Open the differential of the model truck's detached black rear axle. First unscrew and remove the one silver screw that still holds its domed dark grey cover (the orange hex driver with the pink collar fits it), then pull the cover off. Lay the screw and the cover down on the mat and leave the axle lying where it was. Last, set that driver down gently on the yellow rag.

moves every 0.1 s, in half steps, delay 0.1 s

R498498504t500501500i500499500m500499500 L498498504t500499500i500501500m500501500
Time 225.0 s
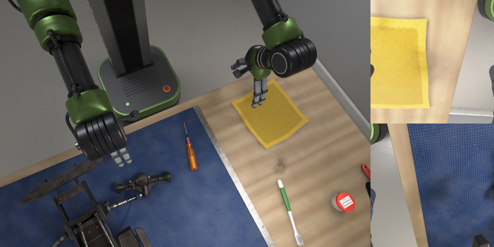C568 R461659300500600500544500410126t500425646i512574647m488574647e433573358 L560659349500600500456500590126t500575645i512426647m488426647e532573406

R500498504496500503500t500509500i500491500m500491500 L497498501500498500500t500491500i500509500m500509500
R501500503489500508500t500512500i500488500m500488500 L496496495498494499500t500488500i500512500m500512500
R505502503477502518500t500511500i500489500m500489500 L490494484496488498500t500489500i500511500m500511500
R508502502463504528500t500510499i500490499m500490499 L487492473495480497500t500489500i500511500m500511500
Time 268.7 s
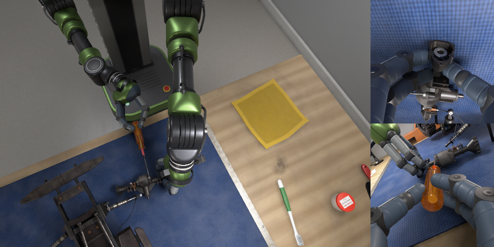C568 R473666313533510406410534473008t500486645i512507645m488513645e393665434 L496672277468595501531512406010t500519644i512491645m488495645e505611379

Rt500525488i500484492m500475487
hold
hold
hold
hold
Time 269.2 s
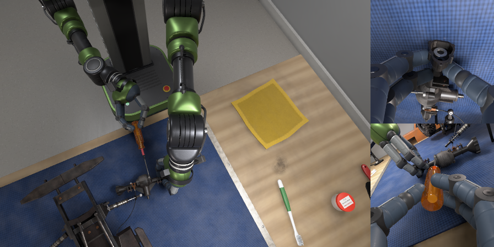C568 R473665313533510406410534472008t500485645i512507645m488513645e393665434 L496672277468595501531512406010t500519644i512491645m488495645e505611379

R499498502
R498496504
hold
R499496502
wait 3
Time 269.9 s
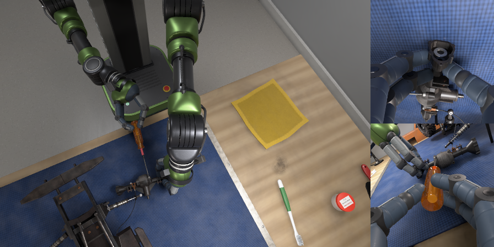C568 R473665313533510406410534472008t500485645i512507645m488513645e393665434 L496672277468595501531512406010t500519644i512491645m488495645e505611379

hold
hold
hold
hold
hold
hold
Lt500468483i500534476m500525485
R502498501
hold
hold
R502500501
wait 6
R504498502
hold
hold
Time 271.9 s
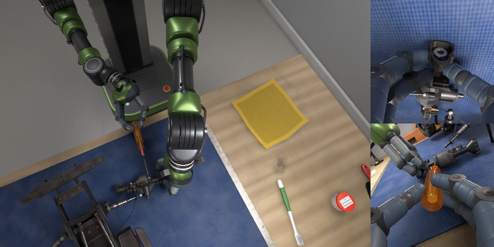C568 R473665313533510406410534472008t500485645i512507645m488513645e393665434 L496672277468595501531512406010t500520644i512491645m488495645e505611379

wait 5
R501498503
hold
hold
hold
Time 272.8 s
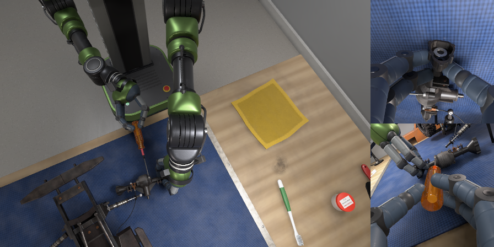C568 R473665313533510406410534472008t500485645i512507645m488513645e393665434 L496672277468595501531512406010t500520644i512491645m488495645e505611379

hold
R501498503496500507500
R502498501494498515500
R502498501492496525500
R502498501489494535500
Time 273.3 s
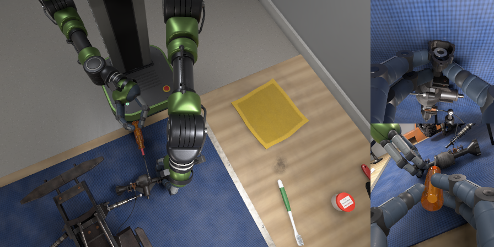C568 R473665313533510406409529471008t500485645i512507645m488513645e393665434 L496672277468595501531512406010t500520644i512491645m488495645e505611379

R500500500486494540500
R500500500487494543500
R500500500487494543500
R500500500487494543500
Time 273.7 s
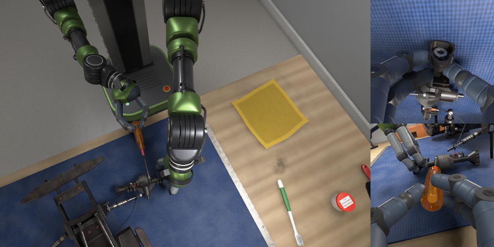C568 R473665313534510406406510467008t500485645i512507645m488513645e394665433 L496672277468595501531512406010t500520644i512491645m488495645e505611379

R500498500488496536500t500526487m500476488
R500498500490496528500t500529484i500481491m500473486
R500498500493498517500t500532480i500478488m500471483
Rt500535477i500476486m500468481
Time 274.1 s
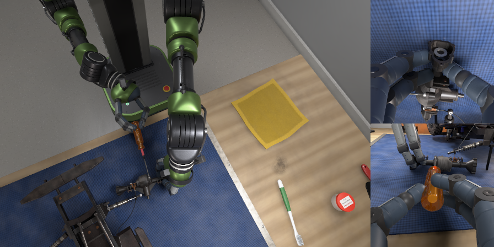C568 R473665313534510407408486465008t500485645i512507645m488513645e394665433 L496672277468595501531512406010t500520644i512491645m488495645e505611379

Rt500535478
hold
hold
R502500501496498512500
R502500501492496523500
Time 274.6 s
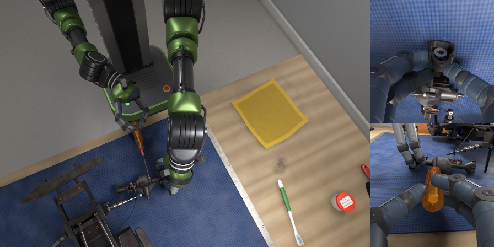C568 R473665313534510406408483465007t500486644i512507645m488514645e395665433 L496672277468595501531512406010t500520644i512491645m488495645e505611379

R502498501489494539500
R502498501484492553500
R500498500480492560500
R500500500480492564500 Li500534475
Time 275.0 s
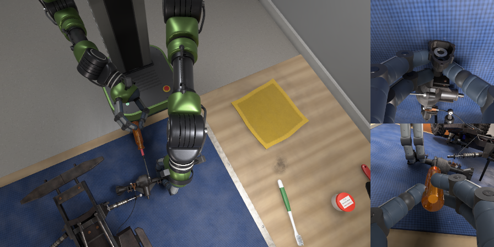C568 R473665313535511407415461464007t500486644i512507645m488514645e395666432 L496672277468595501531512406010t500520644i512491645m488495645e505611379

R500500500479490566500
R500498500480490564500
R500498500482492556500
R500498500486494545500
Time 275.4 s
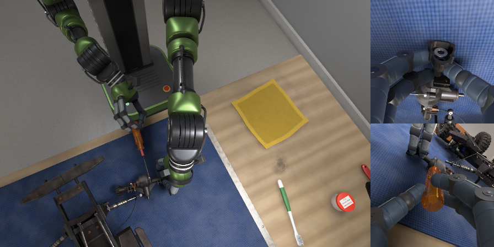C568 R473665312535513407437430466007t500486644i512507645m488514645e396666429 L496672277468595501531512406010t500520644i512491645m488496645e505611379

hold
R502498501495498513500
Lm500523486
hold
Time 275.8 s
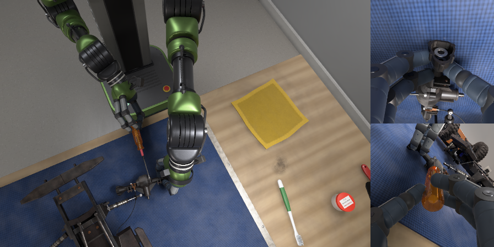C568 R473665312535513407449419469007t500486644i512507645m488514645e397666427 L496672277468595501531512406010t500520644i512491645m488496645e505611379

hold
R502500501499500506500
R500500500497498510500
R499500502494498520500
R499500502491496527500
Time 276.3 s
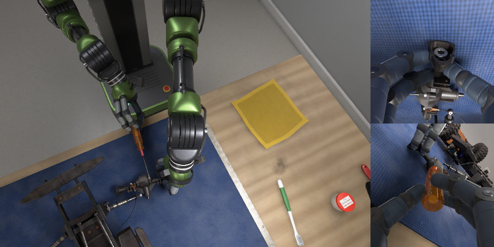C568 R473665312535514407451418470007t500486644i512507645m488514645e397667427 L496672277468595501531512406010t500520644i512491645m488496645e505611379

R499500502489496535500
R499500502489494539500t500530483i500479489m500471484
R499498502488494541500t500525487i500483491m500475487
R500498500487494543500t500524488i500484492
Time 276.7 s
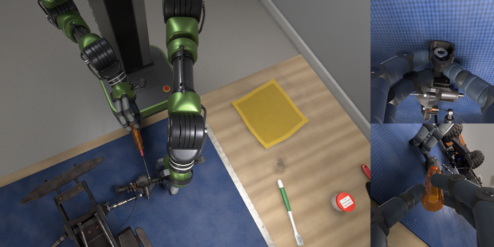C568 R473666312535514407467409474008t500486644i512507645m488514645e397667425 L496672277468595501531512406010t500520644i512491645m488496645e505611379

R500498500486494545500
R502498501487494543500
R502498501488496536500t500527486i500482491m500474486
R502498501490496528500t500530483i500479489m500471484
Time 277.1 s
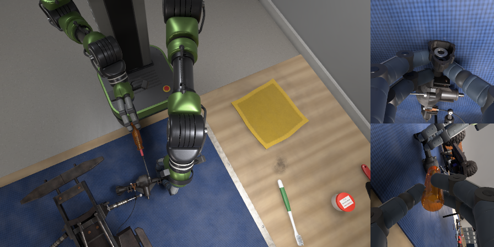C568 R473666312535515407488403480008t500485645i512507645m488514645e399667423 L496672277468595501531512406010t500520644i512491645m488496645e505611379

R500498500493498519500i500480489m500472484
hold
Rt500525487i500483491m500475487
Rt500528485i500481490m500473485
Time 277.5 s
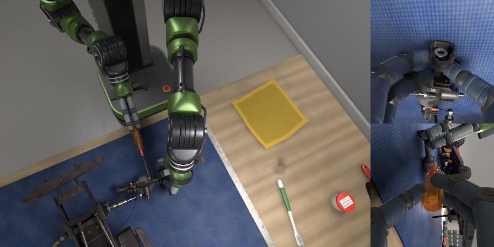C568 R473666312534515407504401485008t500486644i512507645m488514645e399667422 L496672277468595501531512406010t500520644i512491645m488496645e505611379

Rt500532482i500478488m500470483
Rt500535479i500475486m500468481
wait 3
R499498502
hold
R499498502
R499498502t500530483i500479489m500471484
Rt500525487i500484491m500475487
R499498502t500524488i500484492
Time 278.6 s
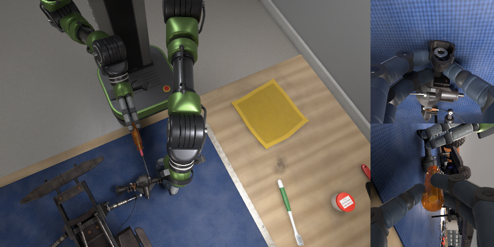C568 R472665312534515407505401485008t500486644i512507645m488514645e399667422 L496672277468595501531512406010t500520644i512491645m488496645e505611379

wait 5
R501498503
hold
hold
hold
hold
R499498502
hold
hold
R502498501
hold
hold
R500498500
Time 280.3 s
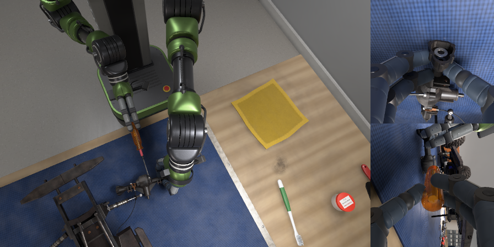C568 R472665312534515407505401485008t500485645i512507645m488514645e399667422 L496672277468595501531512406010t500520644i512491645m488496645e505611379

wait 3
R502500501
hold
R504500500500502500500
R508502502498504499500
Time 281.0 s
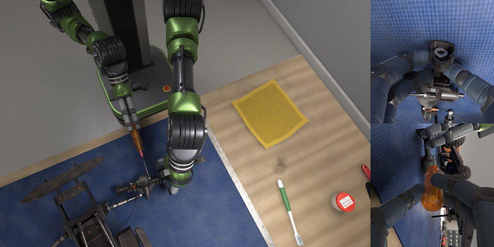C568 R472665312534516407505401485008t500485645i512507645m488514645e399667422 L496672277468595501531512406010t500520644i512491645m488496645e505611379

R510504503496506500500
R512504504496506500500t500528485i500481490m500473485
R510504503496506500500t500532482i500478488m500470483
R509504500t500535479i500475486m500468481
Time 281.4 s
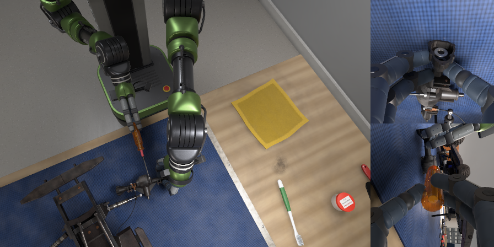C568 R473666312532514406504401486008t500485645i512507645m488514645e400667421 L496672277468595501531512406010t500520644i512491645m488496645e505611379

R507502499497504501500
R504500497496502507500
R504500497487496543500
R501502498475490584500
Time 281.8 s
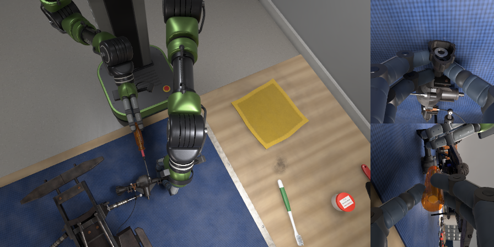C568 R474667312530513405505401488007t500486644i512507645m488513645e400667421 L496672277468595501531512406010t500521644i512492644m488496645e505611379

R501502498464486617500 Lt500466483m500522487
R498502499460484630500
R498500499459484636500
R498498499458486638500
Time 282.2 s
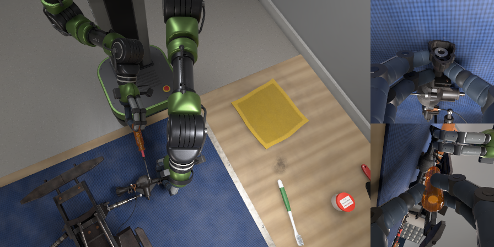C568 R474667312530512405547412503007t500486644i512507645m488513645e402667418 L496672277468595501531512406009t500521644i512492644m488497645e505611379

R498498499458486638500
R498498499456486637500
R498498499458484638500
R500498500457484640500
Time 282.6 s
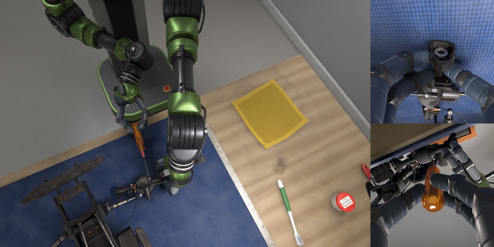C568 R473667312529512405595482526007t500486644i512507645m488513645e403667417 L496672277468595501531512406009t500521644i512492644m488497645e505611379

R500496500457484640500
R500496500455484639500
R500498500455484639500
R500498500455484639500 Lt500466482m500521488
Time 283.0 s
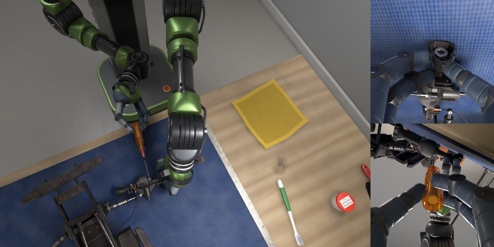C568 R473666311529511405581550530007t500486644i512507645m488513645e400667420 L496672277468595501531512406009t500521644i512492644m488497645e505611379

R499498502458484638500
R501498503459484632500
R500500504471488595500
R498502508483494554500
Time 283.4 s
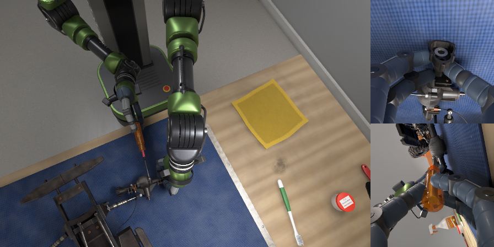C568 R473665311530510405510599513007t500486644i512507645m488513645e395667425 L496672277468595501531512406009t500521644i512492644m488497645e505611379

R499500506492496523500
hold
Rt500530483i500479488m500471483
Rt500524488i500484492m500475487
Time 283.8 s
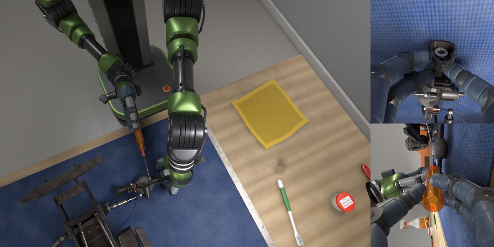C568 R473666312530510405486599506007t500486644i512507645m488514645e394666427 L496672277468595501531512406009t500521644i512492644m488497645e505611379

R498498504500500500500
hold
hold
R501500503
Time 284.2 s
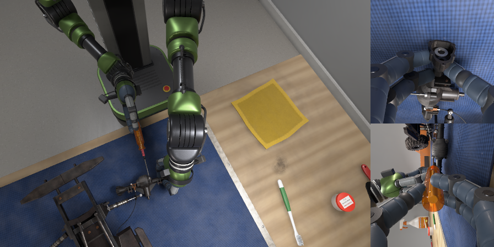C568 R473666312530510405486599506008t500486645i512507645m488514645e394666427 L496672277468595501531512406009t500521644i512492644m488497645e505611379

R502500501502500492500
R502500501507502479500
R502500501516506447500
R502500501527510408500
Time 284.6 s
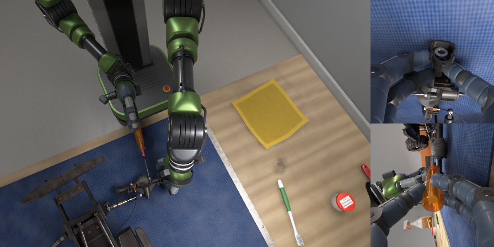C568 R473666312530510405493599508008t500486645i512507645m488514645e394666427 L496672277468595501531512406009t500521644i512492644m488497645e505611379

R502502501539514378500
R502504501545518361500t500526487i500482491m500474486
R503504504546518355500t500530484i500480489m500471484
R503504504547518353500t500533481i500477487m500469482
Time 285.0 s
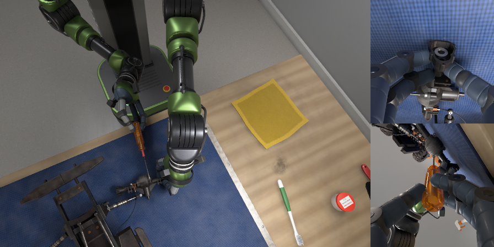C568 R473666312530510405557578526008t500486645i512507645m488514645e397667422 L496672277468595501531512406009t500521644i512492644m488497645e505611379

R504504505548518351500t500534479i500476486m500467481
R504504505548518351500
R504502505548518351500
R504500505547518353500
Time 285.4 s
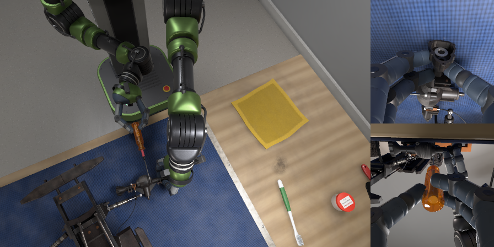C568 R473667312529510405596501529007t500486644i512507645m488514645e402667418 L496672277468595501531512406009t500521644i512492644m488497645e505611379

R504498505547518353500
R505498503547518353500
R505498503548518351500
R504496505548518351500
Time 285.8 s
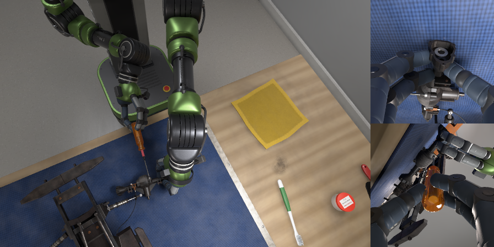C568 R474667312529511405571431513007t500486644i512507645m488514645e403667418 L496672277468595501531512406009t500521644i512492644m488497645e505611379

R503494504548516351500
R501494503546516350500
R501494503546516350500
R499494502546518350500
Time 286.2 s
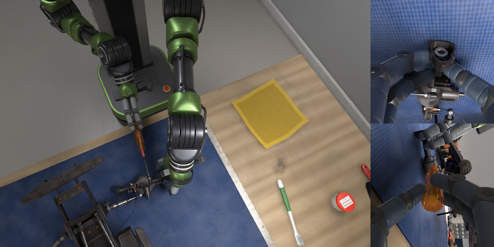C568 R475667312530512405495401485007t500486644i512507645m488514645e399667422 L496672277468595501531512406009t500521644i512492644m488497645e505611379

R499494502545516352500
R497494501544516354500
R496496500538514375500
R495498497525510421500
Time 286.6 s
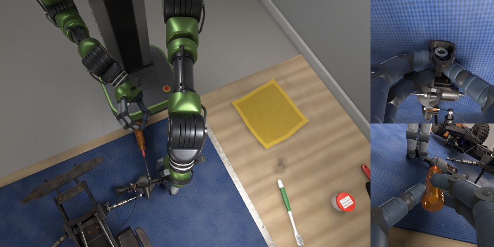C568 R475666312531512406418454467007t500486644i512507645m488514645e396666429 L496672277468595501531512406009t500521644i512492644m488497645e505611379

R497500496506502480500
R503502499484494548500t500530483i500479488m500470483
R504502500469488599500t500527486i500481490m500472485
R504502500461484626500t500531483i500478488m500470483
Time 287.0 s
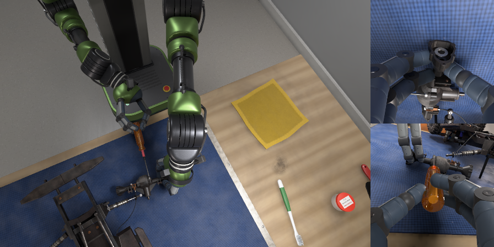C568 R474666312531511406411468467007t500486644i512507645m488514645e395666431 L496672277468595501531512406009t500521644i512492644m488497645e505611379

R499502497459484639500t500534479i500475485m500467480
R498502499458486642500m500468481
R496500498457486644500i500476486
R498500499457486644500i500491495m500465479
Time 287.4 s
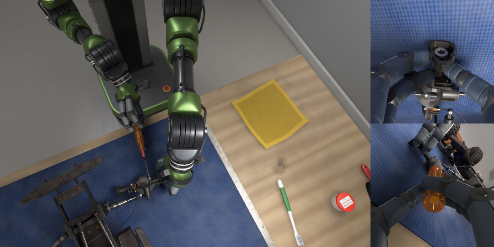C568 R475667312531512406460412475002t500487644i512497641m488514645e397667425 L496672277468595501531512406009t500521644i512492644m488497645e505611379

R497498501457484644500i500495498
R497498501457484644500
R497498501457484644500
R498498499455484643500
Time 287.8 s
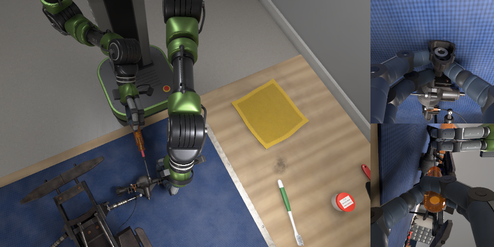C568 R474667312530512405538407500001t500487644i512496641m488515645e401667419 L496672277468595501531512406009t500521644i512492644m488497645e505611379

R498498499456484642500
R499498502455484643500m500464478
R499496502457486644500
R499496502457486644500i500495498
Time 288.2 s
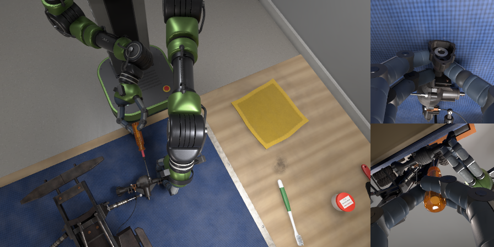C568 R473667312529511405593474526001t500488644i512497641m488515645e403667418 L496672277468595501531512406009t500521644i512492644m488497645e505611379

R498496499455484643500
R498496499455484643500
R499496502455484643500
R499496502455484643500i500496499m500463477
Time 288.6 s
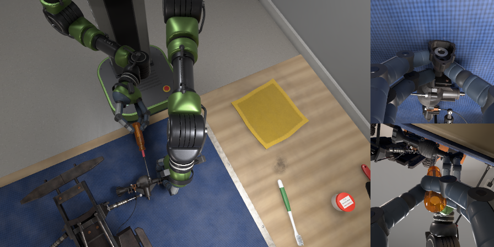C568 R473667311529511405579554530001t500488644i512497641m488515645e401667419 L496672277468595501531512406009t500521644i512492644m488497645e505611379

R502496501455484643500
R502496501454484645500
R501498503461486624500
R497500505475492584500
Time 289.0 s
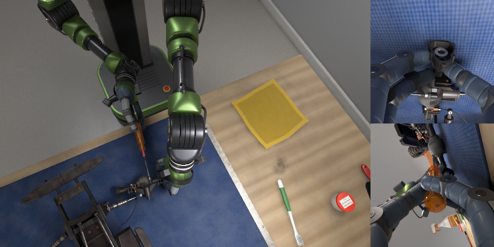C568 R473666311530510405513598514001t500488644i512497641m488515645e396667424 L496672277468595501531512406009t500521644i512492644m488497645e505611379

R497500505
hold
R500496504t500531481i500498499 Li500533477m500520488
Rt500526486i500503502m500466480
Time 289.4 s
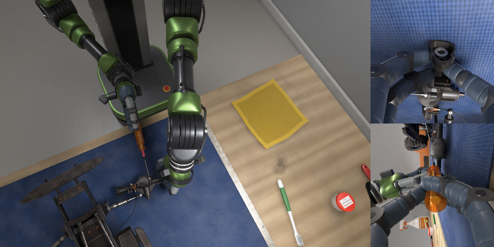C568 R473666312530511405487599507001t500488644i512497642m488515645e394666427 L496672277468595501531512406009t500521644i512492644m488497645e505611379

Rt500522488i500507503m500469482
Rt500522489
R499498502500500496500i500505503
R499498502513504457500
R499498502527510413500
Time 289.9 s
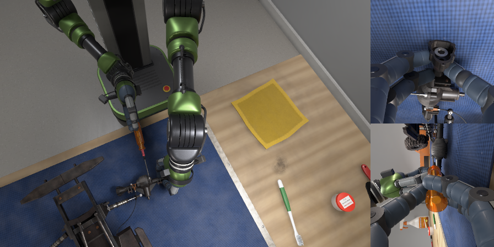C568 R473666312530510405488599507002t500489644i512499642m488516645e394666427 L496672277468595501531512406009t500521644i512492644m488497645e505611379

R500500500539516376500
R500502500546518359500t500523487i500503502m500466480
R499506502546520355500t500527484i500500501m500464477
R501508503547520353500t500530481i500497499m500461475
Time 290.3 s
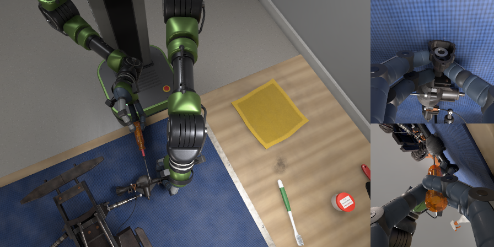C568 R473666312531510405553581526002t500489644i512499642m488516645e397667423 L496672277468595501531512406009t500521644i512492644m488497645e505611379

R503508504547520353500t500531480i500497499m500460474
R504506505548518351500
R504504505547518353500
R504504505549518354500
